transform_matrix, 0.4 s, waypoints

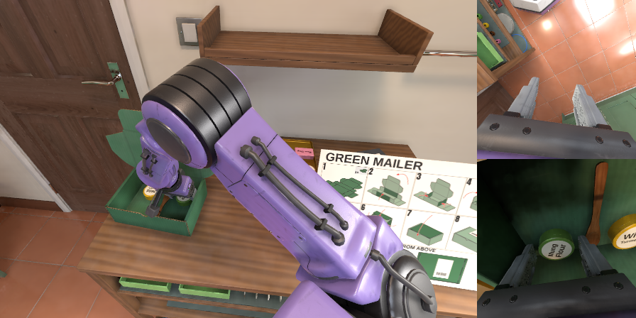R 559 -252 30, 20 -30 -93, 83 56 0, 68. L 455 278 199, 0 0 -100, 0 100 0, 56. Base. Head -44 43. Camera 110 -57 607, 53 -51 -68, -69 -72 0
right matrix: -0.517 0.831 0.204 0.559 0.775 0.556 -0.300 -0.252 -0.363 0.003 -0.932 0.030; gripper: 0.068
left matrix: -1.000 0.002 0.002 0.455 0.002 1.000 -0.004 0.278 -0.002 -0.004 -1.000 0.199; gripper: 0.056
base: 0.000 0.000 0.000
head: -0.768 0.744

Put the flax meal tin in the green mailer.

right matrix: -0.519 0.831 0.199 0.555 0.777 0.556 -0.295 -0.254 -0.356 0.002 -0.935 0.109; gripper: 0.066
